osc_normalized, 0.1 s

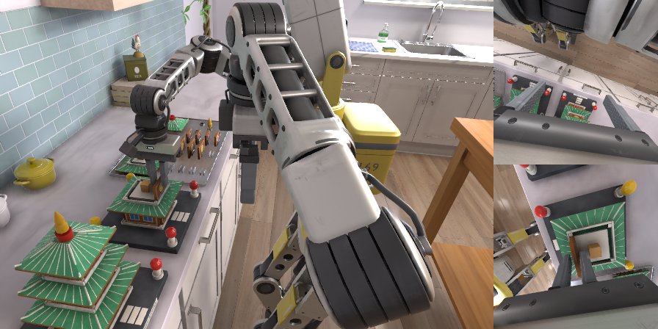R 416 42 1045, 0 0 -100, 99 -13 0, 17. L 200 259 1233, 0 0 -100, 0 100 0, 110. Base. Camera 206 669 1516, -1 -84 -55, -100 -2 4

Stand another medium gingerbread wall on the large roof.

[0.000, 0.001, 0.018, 0.000, 0.000, 0.000, 0.69, 0.000, 0.000, 0.000, 0.000, 0.000, 0.000, -1.00, 0.000, 0.000, 0.000]
